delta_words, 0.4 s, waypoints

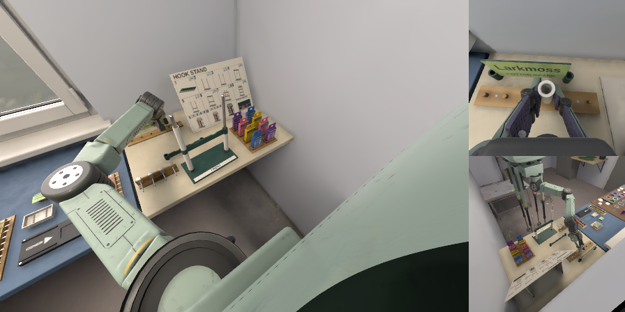R -413 519 662, -40 74 53, 80 0 60, 20. Base. Camera 593, 0 77 63, 100 0 0

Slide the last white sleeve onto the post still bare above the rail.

R right 94 up 113 near 36 tipnear 1 cw 9 tipright 1 close 4
